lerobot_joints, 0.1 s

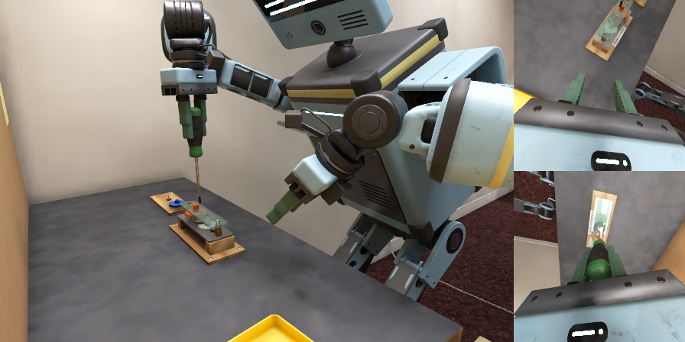R joints 141 10 -87 80 -70 99 -51, 500 2 240, -1 1 -100, 83 55 0, 29. L joints 91 79 -56 139 -88 55 -3, 410 210 125, 32 -58 -75, -87 -49 1, 50. Torso joints 359. Base. Camera 658 642 322, -41 -88 -25, -91 42 -2
{"right_j1.pos": 140.8, "right_j2.pos": 9.9, "right_j3.pos": -86.9, "right_j4.pos": 80.2, "right_j5.pos": -70.4, "right_j6.pos": 99.1, "right_j7.pos": -51.0, "right_grip.pos": 26, "left_j1.pos": 91.1, "left_j2.pos": 79.3, "left_j3.pos": -56.2, "left_j4.pos": 139.1, "left_j5.pos": -87.5, "left_j6.pos": 55.4, "left_j7.pos": -2.9, "left_grip.pos": 46, "t1.pos": 358.9, "forward.pos": 0.0, "left.pos": 0.0, "turn_left.pos": 0.0}

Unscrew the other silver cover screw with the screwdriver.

{"right_j1.pos": 141.9, "right_j2.pos": 15.8, "right_j3.pos": -88.9, "right_j4.pos": 84.1, "right_j5.pos": -69.5, "right_j6.pos": 98.6, "right_j7.pos": -44.2, "right_grip.pos": 1, "left_j1.pos": 91.1, "left_j2.pos": 79.3, "left_j3.pos": -56.2, "left_j4.pos": 139.0, "left_j5.pos": -87.5, "left_j6.pos": 55.4, "left_j7.pos": -2.9, "left_grip.pos": 46, "t1.pos": 359.0, "forward.pos": -0.1, "left.pos": -0.1, "turn_left.pos": 0.0}
